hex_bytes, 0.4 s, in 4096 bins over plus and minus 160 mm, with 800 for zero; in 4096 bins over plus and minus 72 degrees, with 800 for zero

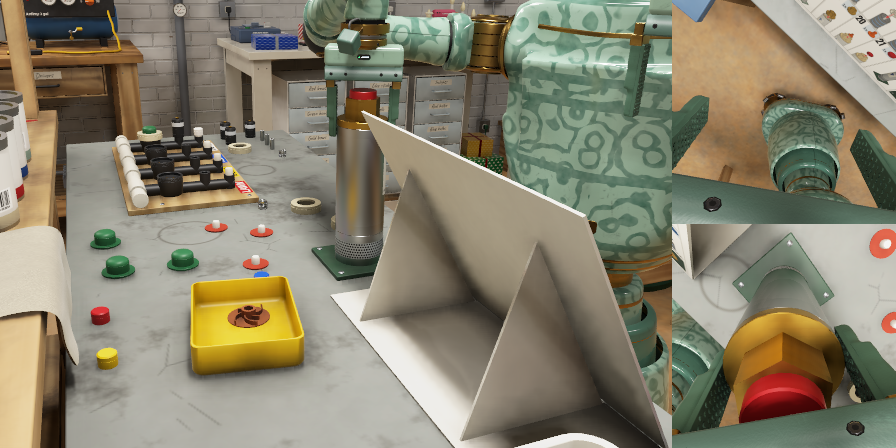R 42 213 961, 0 100 0, -100 0 7, 76. L 366 125 658, 0 100 0, -76 0 65, 110. Base. Camera 430, 1 36 93, 100 -1 0

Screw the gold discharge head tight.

8008008007FF80185E67C800800800800800800000800800800
